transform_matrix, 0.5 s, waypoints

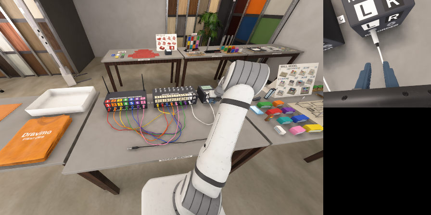R 611 -346 941, 32 -7 -95, -23 -97 -1, 24. Base. Camera 6 139 1491, 73 -10 -68, -13 -99 0
matrix: 0.920 -0.232 0.316 0.611 -0.222 -0.973 -0.068 -0.346 0.324 -0.008 -0.946 0.941; gripper: 0.024
base: 0.000 0.000 0.000

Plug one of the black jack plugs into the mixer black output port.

matrix: 0.633 -0.742 0.219 0.497 -0.702 -0.670 -0.243 -0.308 0.327 0.000 -0.945 0.938
